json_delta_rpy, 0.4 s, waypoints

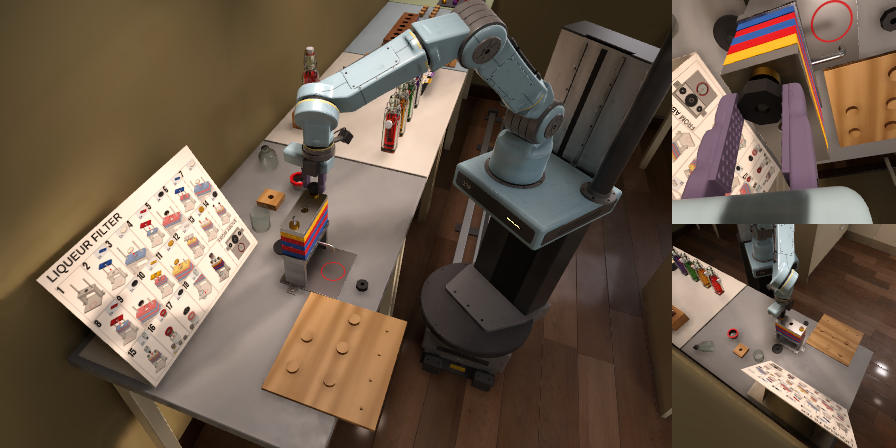R 663 -52 1063, -1 -1 -100, -56 83 0, 27. Base. Camera 1024 636 1689, -37 -62 -69, -87 50 1

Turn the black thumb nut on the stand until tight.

{"arm": {"position": {"x": 11.4, "y": 1.2, "z": -0.1}, "rotation": {"roll": -0.3, "pitch": -1.2, "yaw": -52.5}, "grip": 0.26}, "base": {"forward": 0.2, "left": 0.1, "turn_left": 0.0}}
